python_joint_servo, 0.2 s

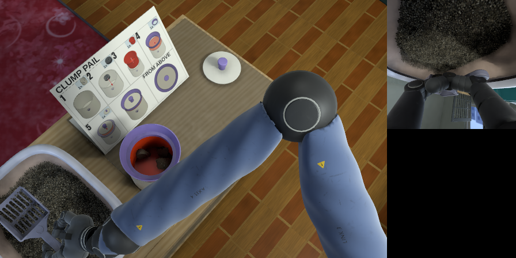R joints 126 14 -125 116 -29 -21 52, 787 177 149, 57 46 -68, -70 71 -10, 0, tips 0 -3 165, 15 -26 120, -15 32 178. Torso joints 531. Base. Camera 444 -27 1173, 30 -26 -92, -65 -76 0
arm.servo_j([2.191, 0.240, -2.181, 2.025, -0.513, -0.358, 0.901])
arm.gripper.move(0.000)
arm.move_thumb(0.000, -0.003, 0.165)
arm.move_index(0.015, -0.026, 0.120)
arm.move_middle(-0.015, 0.032, 0.178)
torso.move(0.531)
base.move(0.000, 0.000, 0.000)

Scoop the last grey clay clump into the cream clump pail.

arm.servo_j([2.201, 0.315, -2.206, 2.049, -0.492, -0.318, 0.853])
arm.move_thumb(0.000, 0.003, 0.162)
arm.move_index(0.015, -0.026, 0.119)
arm.move_middle(-0.015, 0.014, 0.173)
torso.move(0.532)
base.move(0.000, 0.001, 0.001)
